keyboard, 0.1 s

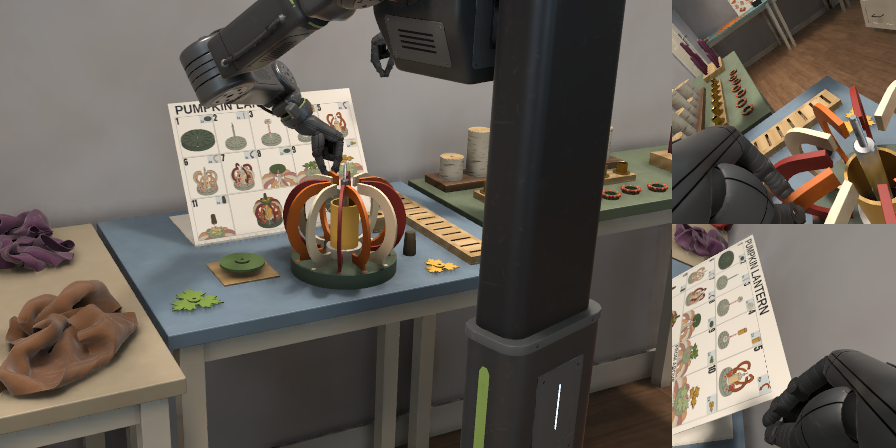R 113 361 1938, 0 100 0, -97 0 24, 0, tips 13 37 104, 20 44 105, 5 42 106, -8 35 51, -18 34 46. L -7 501 1633, 7 99 -16, -91 0 -41, 0, tips 13 -33 105, 13 -47 106, 5 -38 54, -8 -34 49, -18 -34 44. Base. Camera 1472, 0 35 94, 100 -1 0

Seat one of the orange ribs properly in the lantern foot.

L> thumb 1 1 0 index 0 -2 0
